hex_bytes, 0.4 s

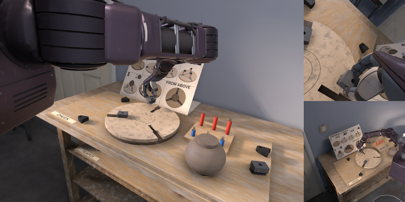R 11 314 761, 13 98 -12, -78 17 60, 24, tips 13 20 104, 19 57 105, 6 57 105, -9 36 47, -18 35 43. Base. Camera 1239, 2 40 92, 100 -5 0

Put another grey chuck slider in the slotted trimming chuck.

6DD72A8C682C7DE74EE18800800800800800800800800800800800800800800800800800800
